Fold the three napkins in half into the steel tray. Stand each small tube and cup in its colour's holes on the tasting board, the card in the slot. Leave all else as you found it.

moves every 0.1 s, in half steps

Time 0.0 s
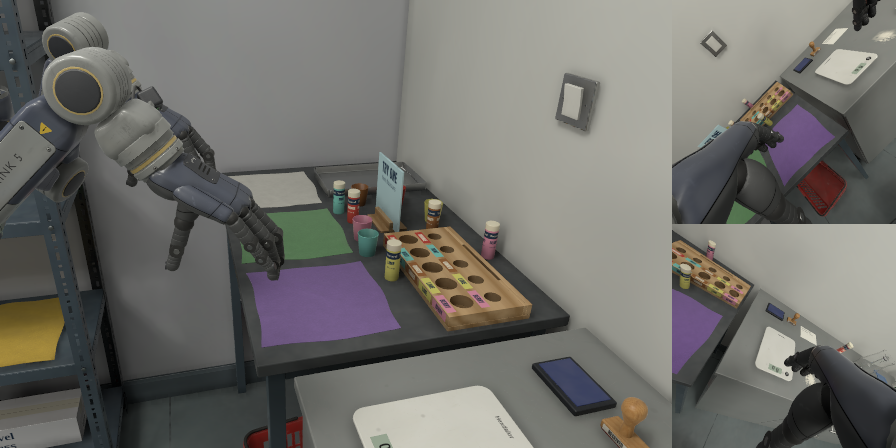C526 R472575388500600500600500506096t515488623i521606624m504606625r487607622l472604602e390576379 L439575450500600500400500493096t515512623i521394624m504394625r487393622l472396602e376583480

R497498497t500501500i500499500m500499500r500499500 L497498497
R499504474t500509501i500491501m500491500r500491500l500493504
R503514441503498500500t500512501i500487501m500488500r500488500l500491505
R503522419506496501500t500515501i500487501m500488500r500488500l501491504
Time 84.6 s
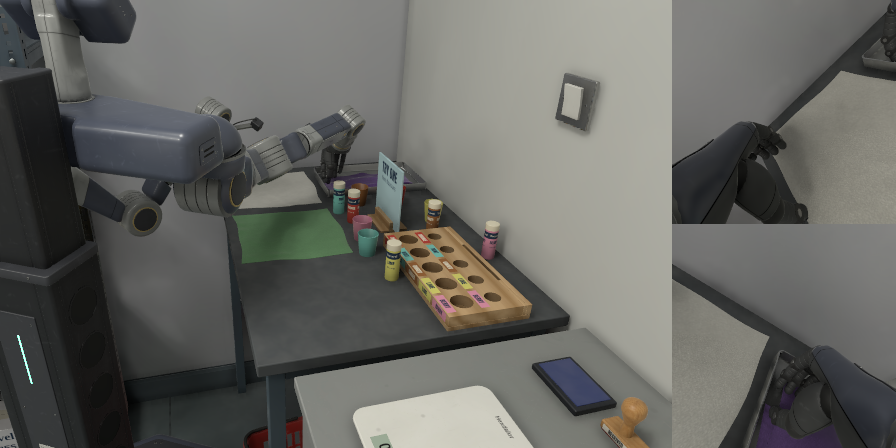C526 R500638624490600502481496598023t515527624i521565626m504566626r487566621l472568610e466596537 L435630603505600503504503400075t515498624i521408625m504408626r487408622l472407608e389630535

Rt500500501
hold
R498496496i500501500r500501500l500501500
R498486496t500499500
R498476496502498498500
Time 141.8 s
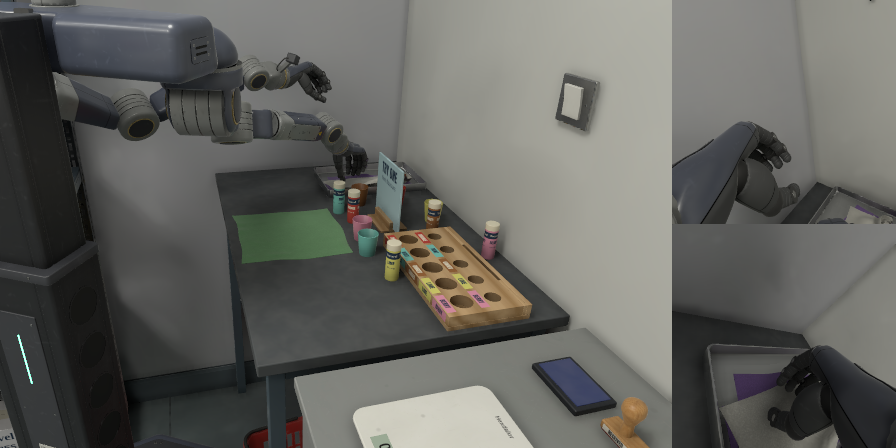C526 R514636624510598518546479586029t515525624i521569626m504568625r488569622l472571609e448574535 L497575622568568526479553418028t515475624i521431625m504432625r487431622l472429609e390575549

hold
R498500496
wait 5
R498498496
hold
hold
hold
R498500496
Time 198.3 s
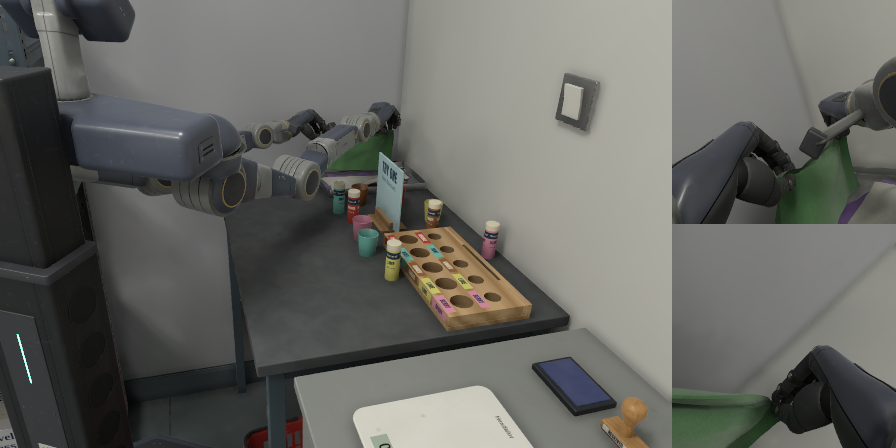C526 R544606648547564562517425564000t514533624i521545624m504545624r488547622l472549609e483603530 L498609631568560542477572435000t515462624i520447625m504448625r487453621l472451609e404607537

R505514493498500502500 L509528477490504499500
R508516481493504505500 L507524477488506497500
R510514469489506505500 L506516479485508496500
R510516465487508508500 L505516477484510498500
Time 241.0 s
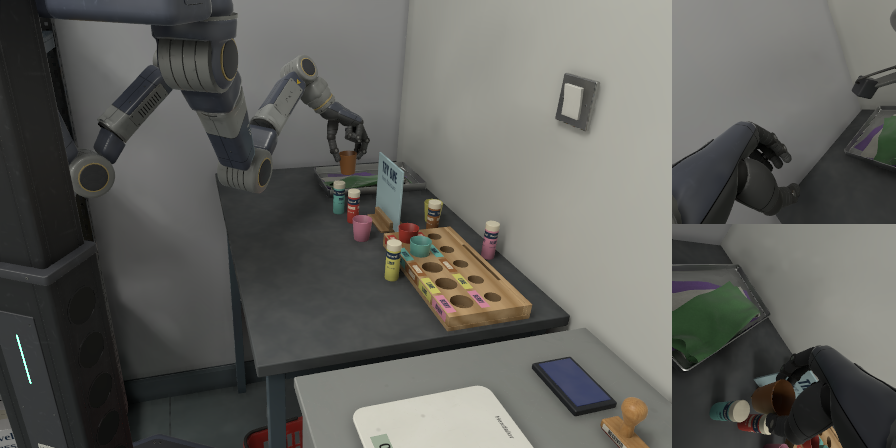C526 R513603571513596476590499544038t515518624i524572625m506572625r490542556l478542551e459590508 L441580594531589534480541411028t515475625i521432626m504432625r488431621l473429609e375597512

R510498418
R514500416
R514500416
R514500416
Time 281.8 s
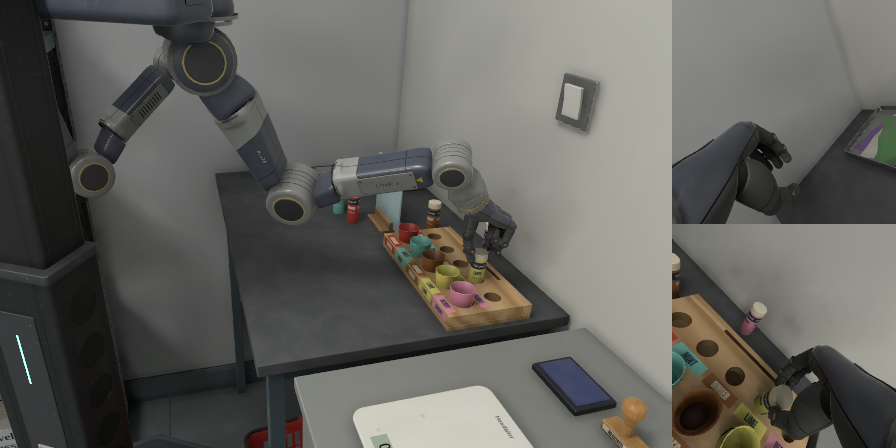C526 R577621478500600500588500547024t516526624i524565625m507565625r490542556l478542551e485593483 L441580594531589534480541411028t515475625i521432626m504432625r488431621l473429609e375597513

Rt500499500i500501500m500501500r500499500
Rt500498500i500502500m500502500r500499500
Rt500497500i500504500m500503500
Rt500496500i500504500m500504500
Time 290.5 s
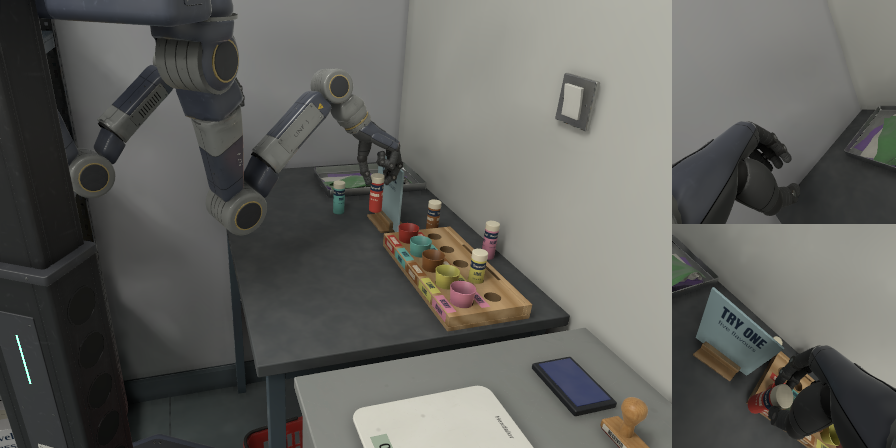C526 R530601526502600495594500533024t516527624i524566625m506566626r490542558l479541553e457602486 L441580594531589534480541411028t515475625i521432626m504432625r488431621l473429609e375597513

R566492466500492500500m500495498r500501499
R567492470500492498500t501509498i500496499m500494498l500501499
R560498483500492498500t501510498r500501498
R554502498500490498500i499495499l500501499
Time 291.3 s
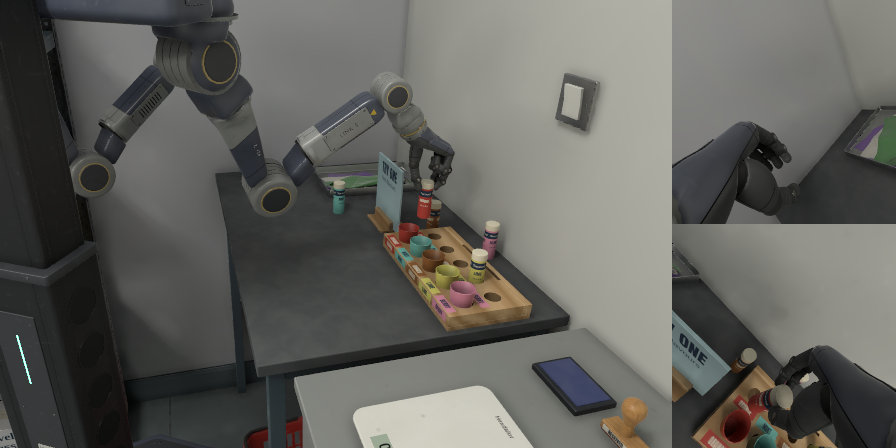C526 R557603523502600495589501546024t516527624i524566625m506565625r490543556l478542551e472595495 L441580594531589534480541411028t515475625i521432626m504432625r488431621l473429609e375597513

R543524505
R533538506
R516538502
R502530500
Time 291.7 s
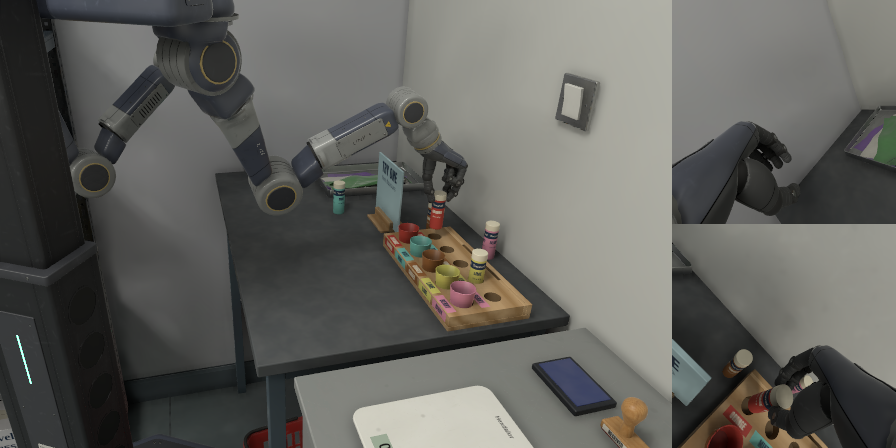C526 R564610524502600495588501547024t516527624i524566625m506565625r490543556l478542551e475594495 L441580594531589534480541411028t515475625i521432626m504432625r488431621l473429609e375597513

R496524498
R496522498
R498512500
hold
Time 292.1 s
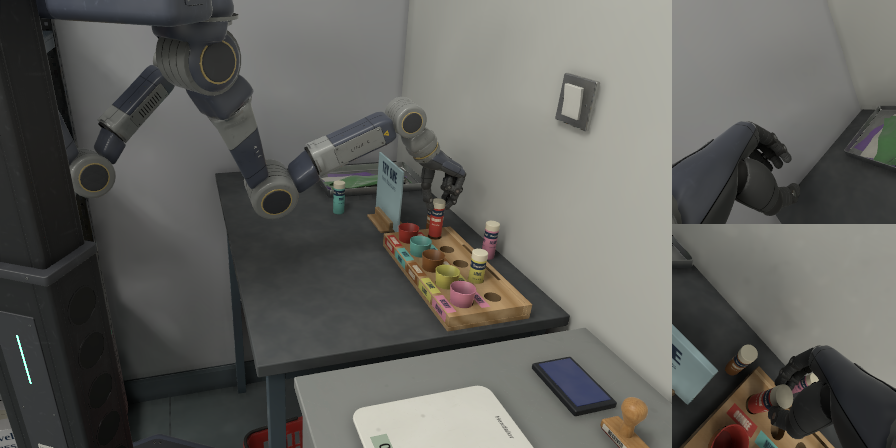C526 R564614524502600495588500547024t516527624i524566625m506565625r490543556l478542551e473595493 L441580594531589534480541411028t515475625i521432626m504432625r488431621l473429609e375597513

R496498498
hold
hold
R498500498
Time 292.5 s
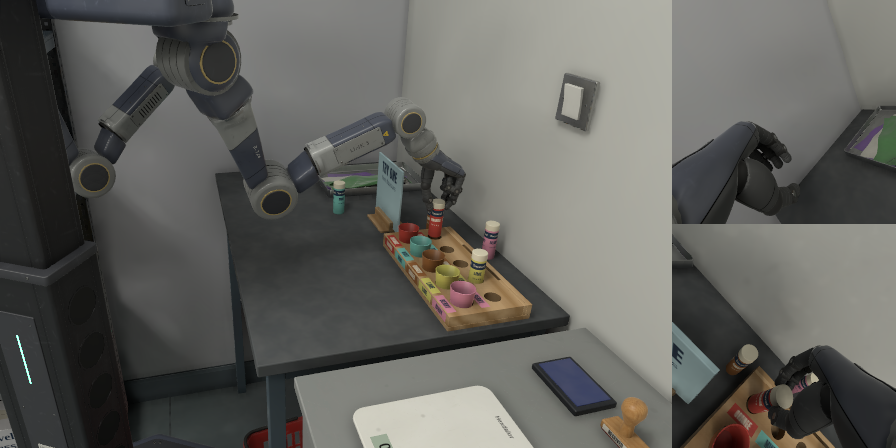C526 R563614524502600495588500547024t516527624i524566625m506565625r490543556l478542551e473596493 L441580594531589534480541411028t515475625i521432626m504432625r488431621l473429609e375597513

R498502498
R498504498
R498504500
R498504498
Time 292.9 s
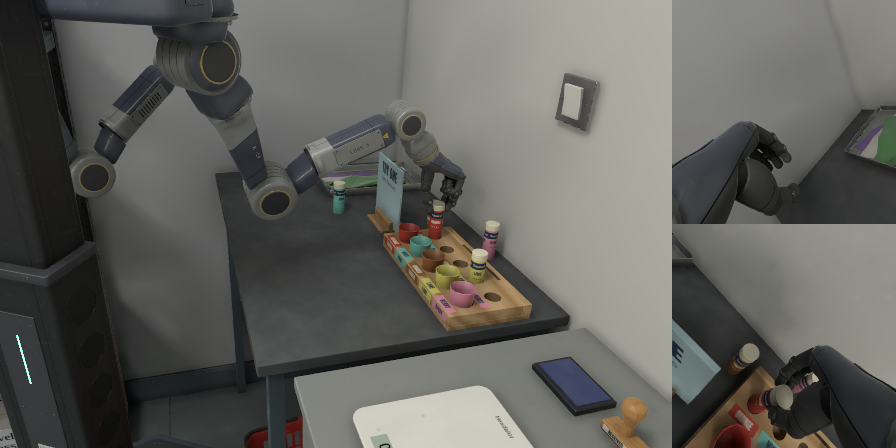C526 R564616524502600495588500547024t516527624i524566625m506565625r490543556l478542551e473596493 L441580594531589534480541411028t515475625i521432626m504432625r488431621l473429609e375597513

R498504498
hold
hold
hold
R496502498
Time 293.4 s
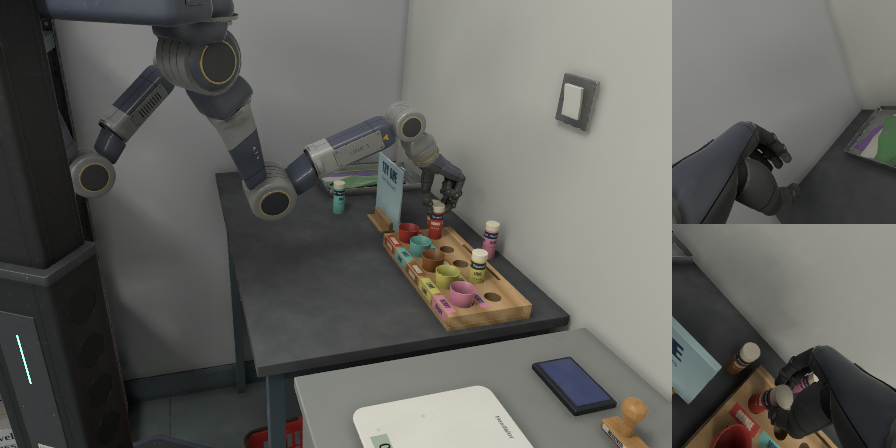C526 R564616524502600495588500547024t516527624i524566625m506565625r490543556l478542551e472596493 L441580594531589534480541411028t515475625i521432626m504432625r488431621l473429609e375597513

R496508498
R498510498
R498510498
R498510498
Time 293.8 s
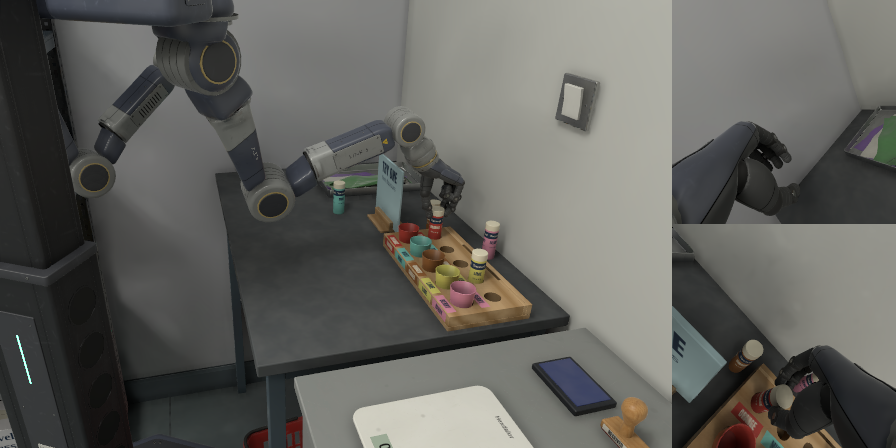C526 R563619524502600495588500547024t516527624i524566625m506565625r490543556l478542551e472596492 L441580594531589534480541411028t515475625i521432626m504432625r488431621l473429609e375597513

R498510498
hold
hold
hold
Rt500505499i500498500m500497499
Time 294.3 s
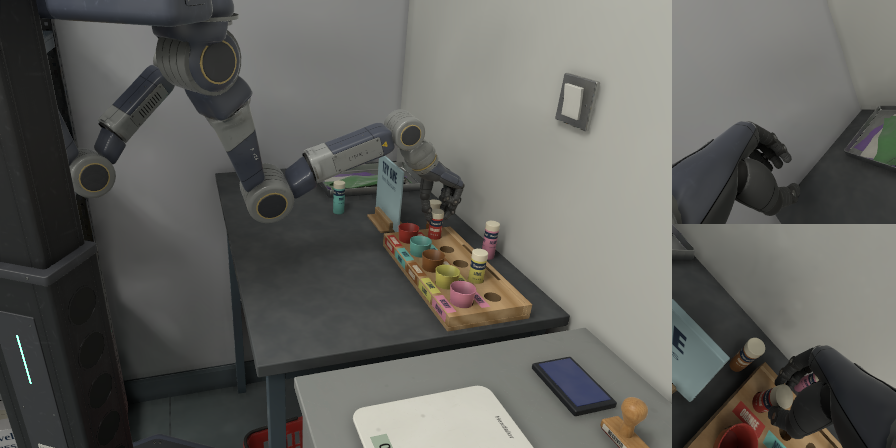C526 R563620524502600495588500547024t516527624i524566625m506565625r490543556l478542551e471597491 L441580594531589534480541411028t515475625i521432626m504432625r488431621l473429609e375597513

Rt500501500i500499500m500499500
Rt500499500i500501500m500502500
Rt500497500i500503500m500503500
Rt500496500i500504500m500504500
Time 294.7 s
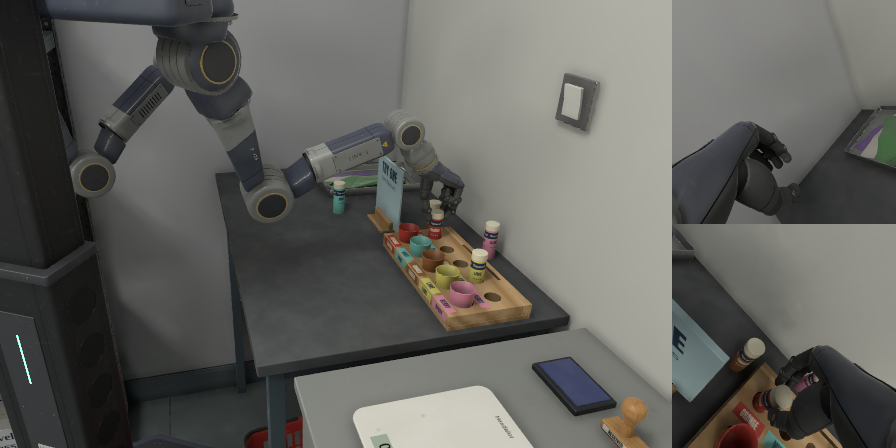C526 R563620524502600495588500547028t515525625i524567625m506567626r490543556l478542551e471597491 L441580594531589534480541411028t515475625i521432626m504432625r488431621l473429609e375597513

Rt500493500i500508500m500508500r500499502l500499501
Rt500494500i500507500m500508500r500497503l501497503
Ri500505500r500498506l500499504
Rr500499504l501499503
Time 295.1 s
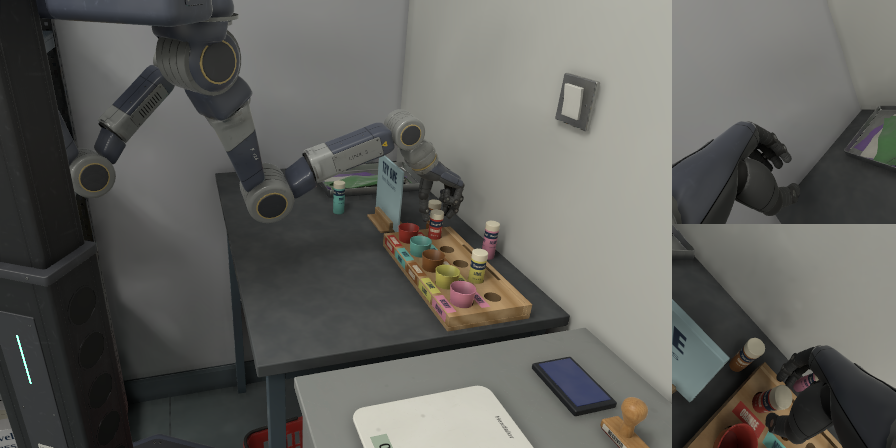C526 R563620524502600495588500547043t515518625i524575626m506576626r490540560l478540554e471597491 L441580594531589534480541411028t515475625i521432626m504432625r488431621l473429609e375597513

Rl500501504
Rr500500502l501499504
Rr500500502l501499504
Rr500500502
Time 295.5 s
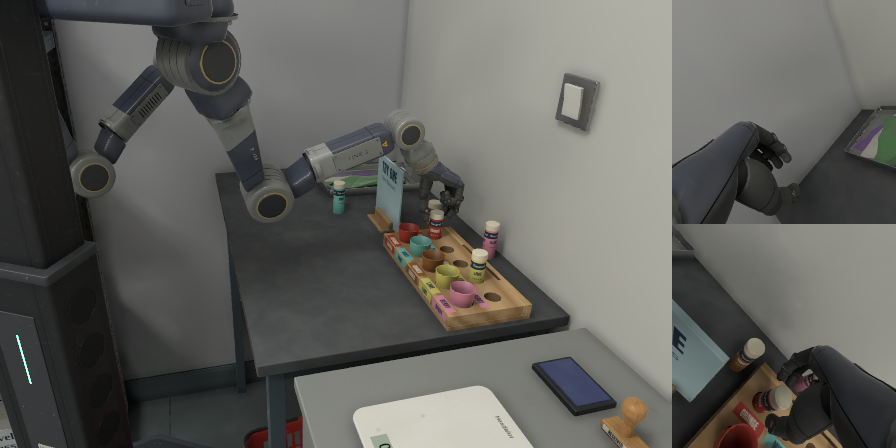C526 R563620524502600495588500547044t515517625i524576626m506576626r490540564l479539559e471597491 L441580594531589534480541411028t515475625i521432626m504432625r488431621l473429609e375597513

Rr500500502l500500501
Rr500500502
hold
R498490498
R498476498
R498464498
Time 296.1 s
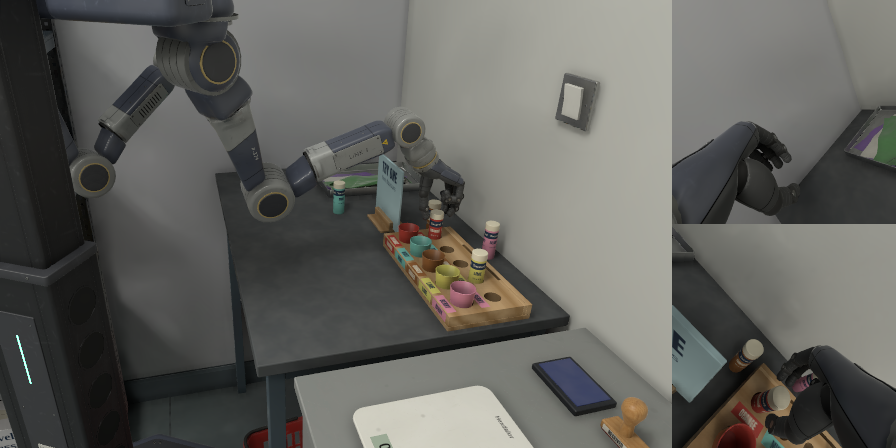C526 R564618524503600495588500547044t515517625i524576626m506576626r490540566l479539560e472596492 L441580594531589534480541411028t515475625i521432626m504432625r488431621l473429609e375597513

R496460498
R496468500
R498484500
hold
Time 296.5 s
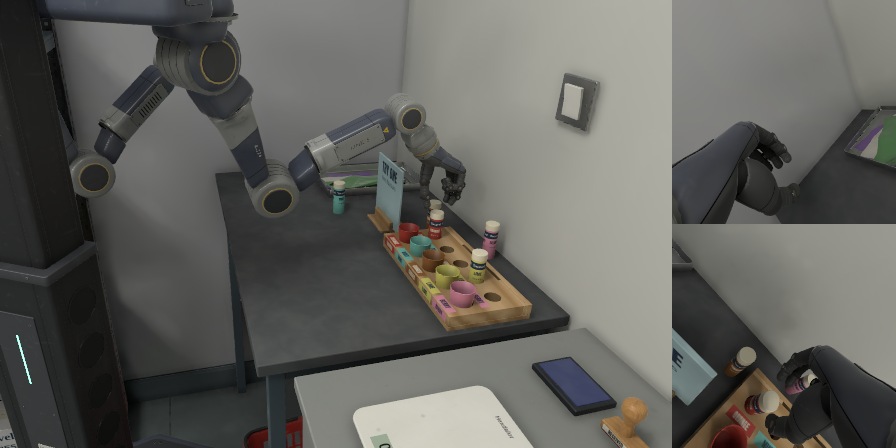C526 R563612524503600495588500547044t515517625i524576626m506576626r490540566l479539560e474595494 L441580594531589534480541411028t515475625i521432626m504432625r488431621l473429609e375597513

hold
hold
R471494493
R444490490
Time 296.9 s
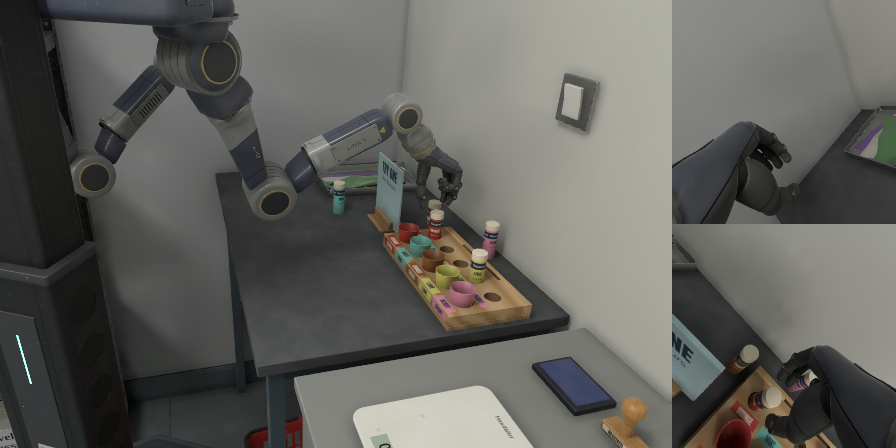C526 R560612524503600495588500547044t515517625i524576626m506577626r490540566l479539560e472596493 L441580594531589534480541411028t515475625i521432626m504432625r488431621l473429609e375597513

R432490488
R432490488
R434490488
R437490491
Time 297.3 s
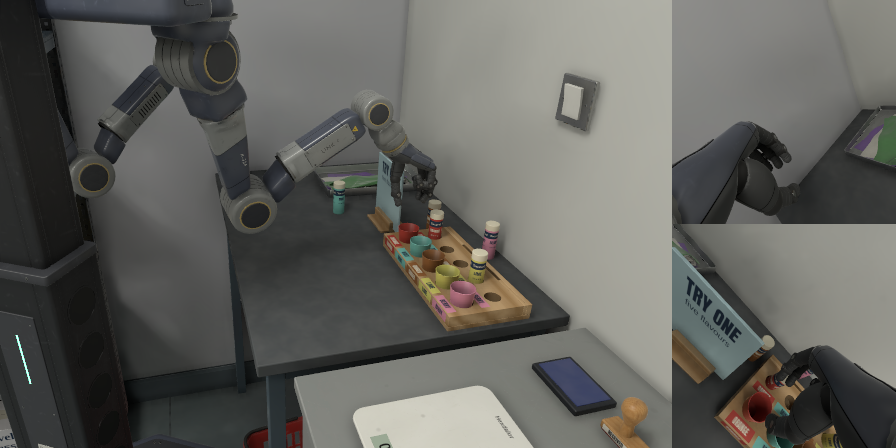C526 R545610521503600495588500547044t515517625i524576626m506577626r490540566l479539560e463600487 L441580594531589534480541411028t515475625i521432626m504432625r488431621l473429609e375597513

R440494505
R440498519
R441500527
R441498529
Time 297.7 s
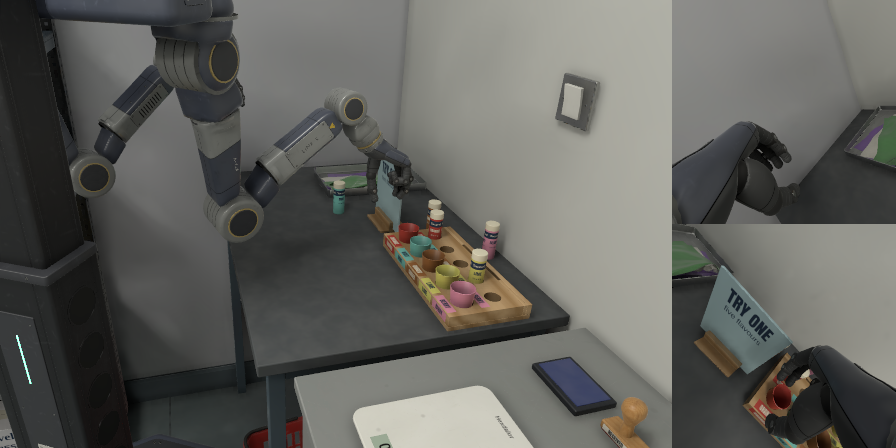C526 R533610526503600495588500547044t515517625i524576626m506577626r490540566l479539560e457603481 L441580594531589534480541411028t515475625i521432626m504432625r488431621l473429609e375597513

R441498527
R443500531
R452500550502498500500
R460500571502496500500
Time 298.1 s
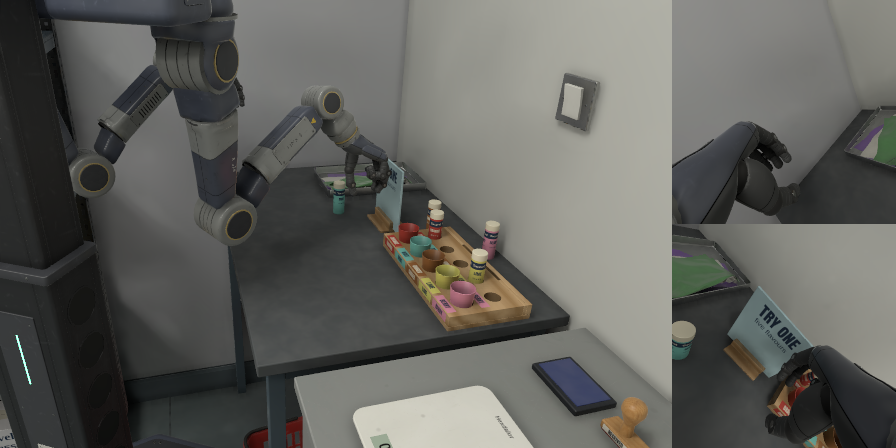C526 R522610536503600496588499548044t515517625i524576626m506577626r490540566l479539560e454604478 L441580594531589534480541411028t515475625i521432626m504432625r488431621l473429609e375597513

R465502581500496500500
R465504581500496500500
R465502581500496500500
R465502581500496500500
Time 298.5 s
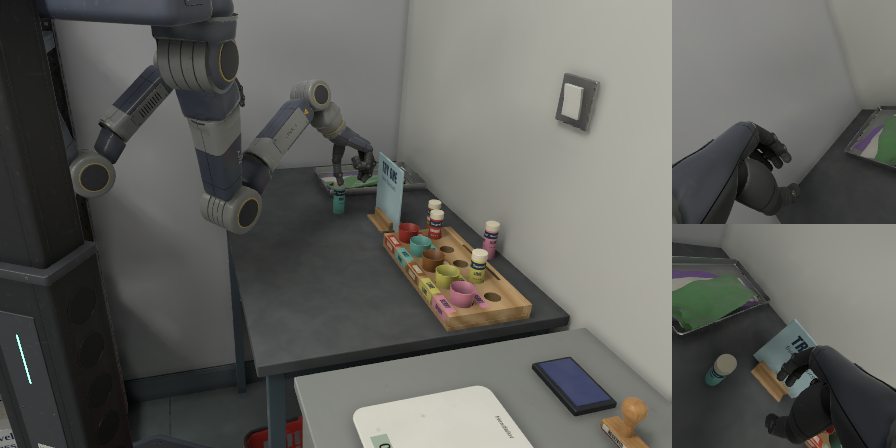C526 R515611554503600495587500550044t515517625i524576626m506577626r490540566l479539560e455602486 L441580594531589534480541411028t515475625i521432626m504432625r488431621l473429609e375597513

R467502580500496500500
R469502576
R476510555502498500500
R488518532
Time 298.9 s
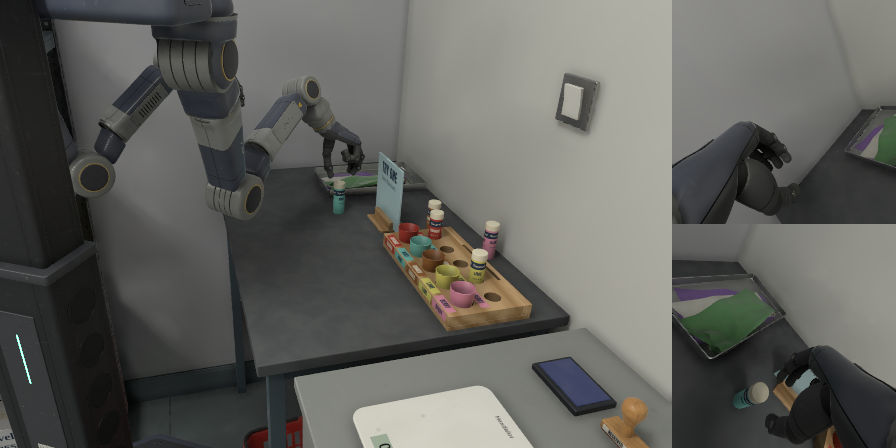C526 R509613568503600495586500552044t515517625i524576626m506577626r490540566l479539560e455599494 L441580594531589534480541411028t515475625i521432626m504432625r488431621l473429609e375597513

R492520521
R492520519
R495524511
R498528502
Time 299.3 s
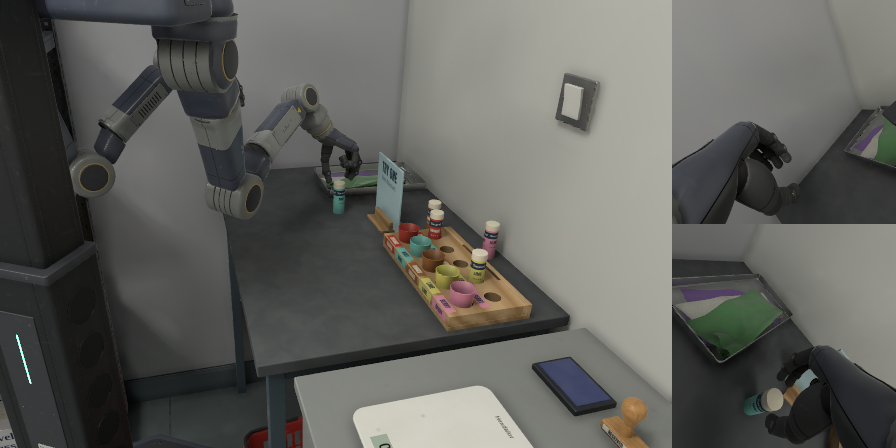C526 R508618572503600495586500552044t515517625i524576626m506577626r490540566l479539560e455599495 L441580594531589534480541411028t515475625i521432626m504432625r488431621l473429609e375597513

R498530498
R498528498
R498516498
hold
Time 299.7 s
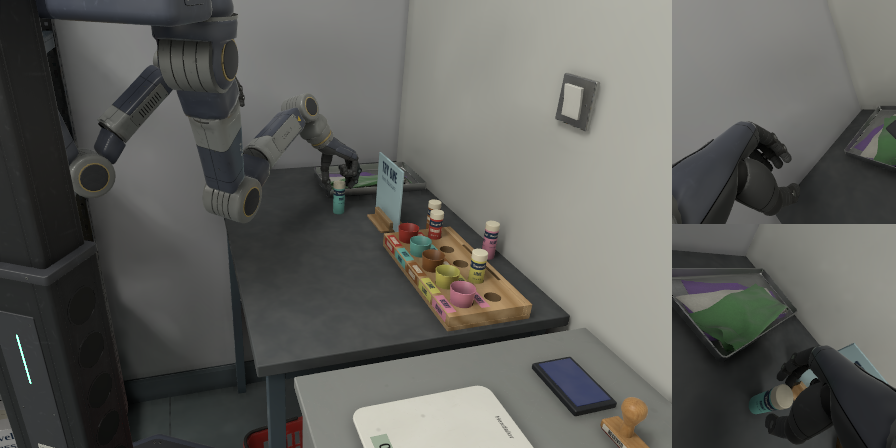C526 R508623572503600496586500552044t515517625i524576626m506577626r490540566l479539560e455599493 L441580594531589534480541411028t515475625i521432626m504432625r488431621l473429609e375597513

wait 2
R500498496t500506500i500495500m500494500
hold
Rt500505500i500494500m500494500
R500498498t500505500i500494500m500494500
